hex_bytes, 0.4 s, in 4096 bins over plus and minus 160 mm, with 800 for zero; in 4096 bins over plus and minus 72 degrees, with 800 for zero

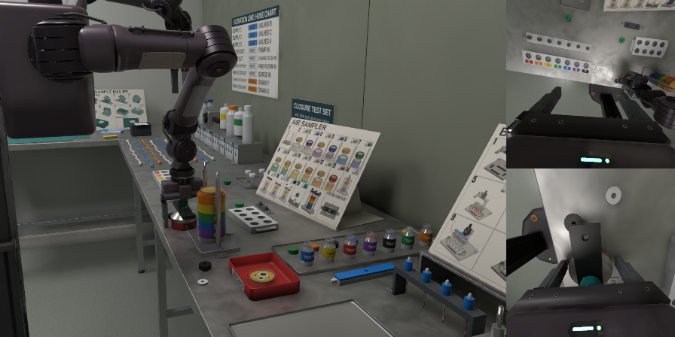R -194 438 1212, 0 100 0, 94 0 35, 90. L -232 88 1462, 0 100 0, 43 0 -90, 110. Base. Camera 454, 0 23 97, 100 -1 0

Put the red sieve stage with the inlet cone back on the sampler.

7FF8007FD7F88037FF989800800800800800800000800800800
